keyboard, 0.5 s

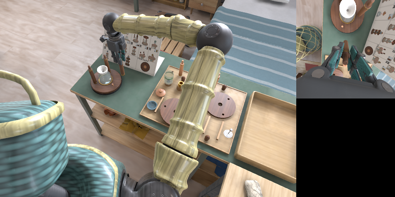R -176 797 781, 0 100 -1, 52 1 85, 21. Camera 1065, -2 84 55, 100 2 0

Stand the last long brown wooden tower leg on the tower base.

> a70 f47 s2 x21
